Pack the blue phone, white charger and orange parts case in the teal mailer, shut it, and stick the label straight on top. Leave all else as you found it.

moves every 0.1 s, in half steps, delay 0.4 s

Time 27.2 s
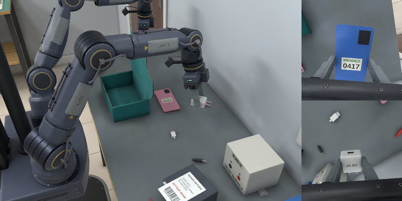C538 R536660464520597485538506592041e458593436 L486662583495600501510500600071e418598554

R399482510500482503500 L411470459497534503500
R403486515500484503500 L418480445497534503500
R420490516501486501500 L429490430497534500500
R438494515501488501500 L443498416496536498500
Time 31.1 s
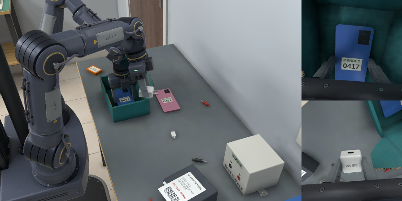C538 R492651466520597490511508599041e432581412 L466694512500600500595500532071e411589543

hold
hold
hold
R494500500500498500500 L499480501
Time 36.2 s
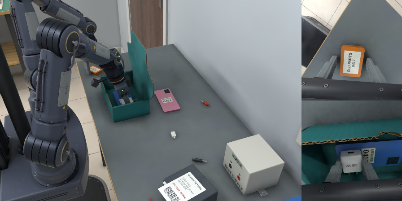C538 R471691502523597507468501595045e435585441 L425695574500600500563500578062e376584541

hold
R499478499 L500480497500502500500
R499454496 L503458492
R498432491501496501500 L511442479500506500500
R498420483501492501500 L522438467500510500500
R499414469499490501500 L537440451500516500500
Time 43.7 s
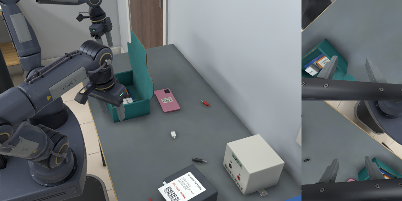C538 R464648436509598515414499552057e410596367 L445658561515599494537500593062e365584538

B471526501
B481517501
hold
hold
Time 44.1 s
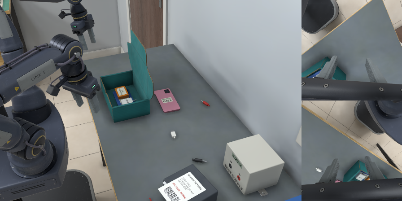C538 R443648445509598515414500551057e391597375 L424658570516599494537500593062e345584546

hold
hold
hold
hold
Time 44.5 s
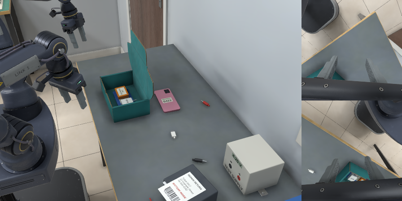C538 R435648449509598515414500551057e380596380 L415658574516598494537500593062e334584550

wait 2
R501496501
R508486503499496499500
R518476508497492497500e503482524
R528466516497490497500e505472538
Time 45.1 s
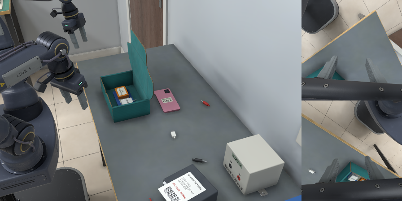C538 R435648449509598515414500551057e380596380 L415658574516599494537500593062e335584550

R534458523496486498500e513468550
R542454529494482497500e521466559
R551454535494478497500e531468564
R560452540496474498500e543468572
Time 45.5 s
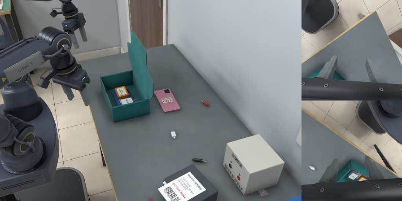C538 R438644450509599514412502548057e381595382 L415658574516599494537500593062e335584550

R567458545499470501500
R574466549501466501500
R577476549506466503500e575494565
R583486544508464506500e586506557
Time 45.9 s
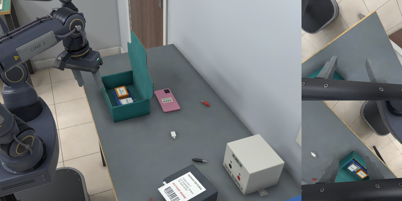C538 R449634457509599512406504534057e386587395 L415658574516599494537500593062e335584550

R586498536511466506500e590516548
R585504531515468505500e589524539
R582510523520468504500e586532527
R577516511520472504500e580538517
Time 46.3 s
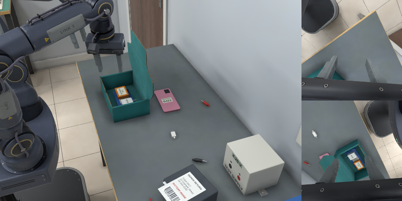C538 R466627468502599515400501509057e400583411 L415658574516599494537500593062e335584550

R569518502518478502500e570540509
R561520496520482501500e561540502
R549518491518486500500e548534497
R536512489513490499500e536528498
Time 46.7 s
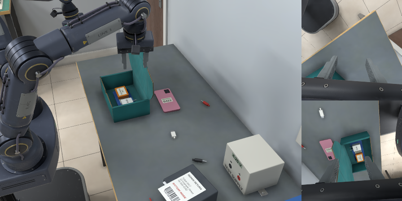C538 R484629474493596526401497483057e420589420 L416658574516599494537500593062e335584550

R522508494507494499500e523518498
R510504496504496499500
hold
hold
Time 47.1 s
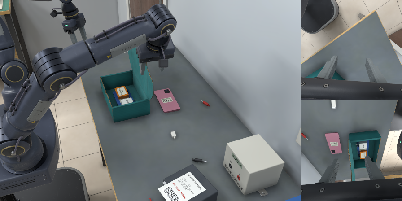C538 R497633473487592538405499470057e434597421 L416658574516599494537500593062e334584550

hold
R498508504500502500490 L515492492489484499500
R495518507500502500478 L532482485474466502500
R495522510499502501500 L547474477462450505500
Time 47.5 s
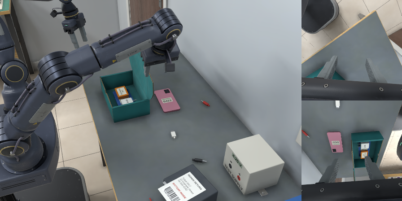C538 R500634472486591540405500467057e437600421 L416658574516599494537500593062e334584550

R497518508 L557470473453440507497
R496510504 L562466471448436512500
L564464469448436517500
L565462471446436524500
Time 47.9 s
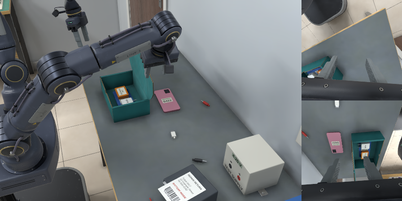C538 R499637474487591540405500468044e436599420 L420656571517597484520513597062e338584552

L564462472445440528500
L562464473443444530500
L562462473443446532500
L562462473443448538500
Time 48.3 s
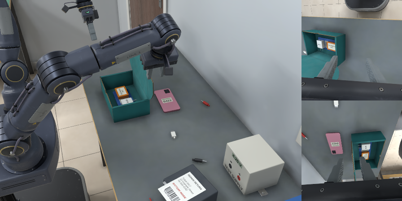C538 R499639475486591540405499469035e436599420 L435648565521588456470548582062e350585559

L564462475441452542476
L562462476441458545500
L562460476440462546500
L561462478441468548500
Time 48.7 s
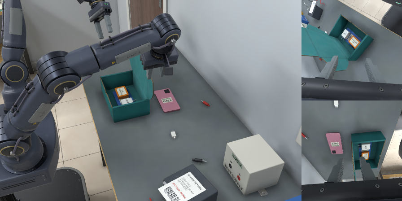C538 R499639475486591540405499469035e436599420 L449640559525569432429561535059e363589565

L558464480444474548500
L548470481453480540500
L533476486465488529500
L517486492481494517500
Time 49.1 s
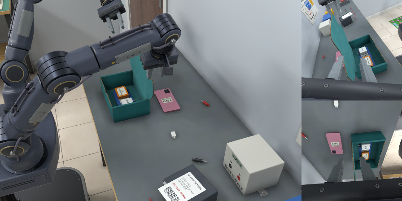C538 R499639475486591540405499469035e436599420 L463632554529543415407535486036e375595569

L504496499
hold
hold
hold
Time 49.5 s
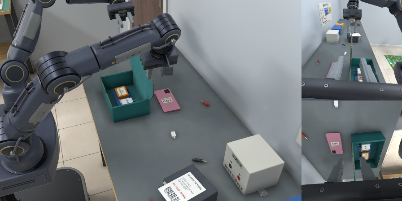C538 R499639475486591540405499469035e436599420 L473626551530523408405501469036e384601572

hold
L496498498
hold
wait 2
R497512506 L502502485
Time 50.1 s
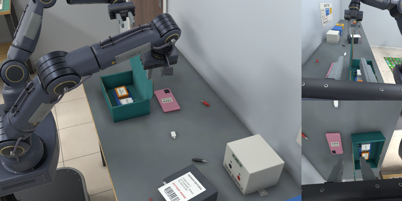C538 R499639475486591540405499469035e436599420 L473626551531523408405500468036e385601572

R494526511501500501497 L507506466499500499494
R492536515 L512508454
R492540518501500499500 L512510451501498499490
R491542519501500499496 L511508458
R491540517500500500494 L509506468500500500464
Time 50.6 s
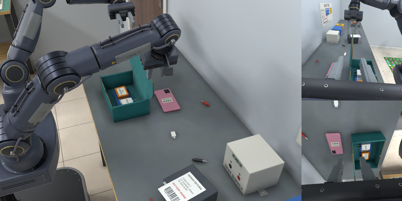C538 R499640475486591540405499469035e436599420 L474626550531523408405500468036e385601572

R494532514 L504504483
R494524511
R494512505
hold
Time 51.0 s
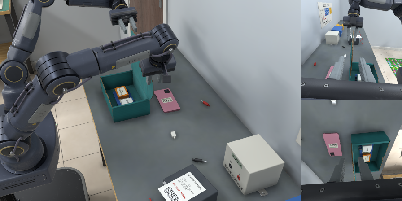C538 R497649479486590540405499469029e436599419 L477628540532523408405501468026e385599569

L499498499
R499496499501500499474
hold
hold
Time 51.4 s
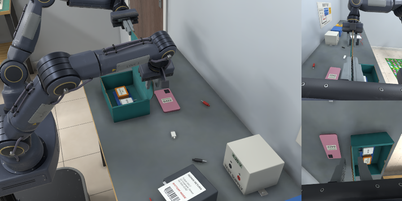C538 R496655482486590540405499469026e436599419 L477629538531522408405500468002e386599569

R499500501
hold
hold
hold
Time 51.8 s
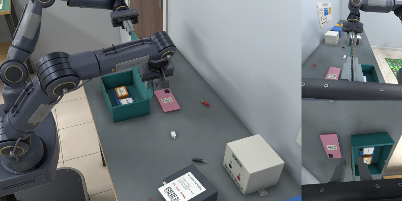C538 R497654481486590541405500469026e436599419 L477629538531522408405500468002e386599569

hold
L490500495505500482500
L483502493512500462500
L475506490518500446500
L472510490522500435500
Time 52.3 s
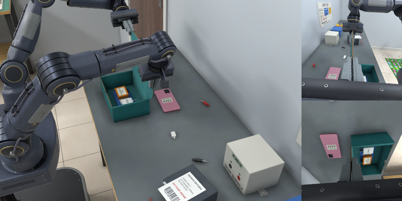C538 R497655482486590541405499468002e436599419 L477629538531522408405500468002e386599569

L472516490526500428500
R499498499499500501500 L472520490528500424500
L476524492528500424500
L479528492528500424500
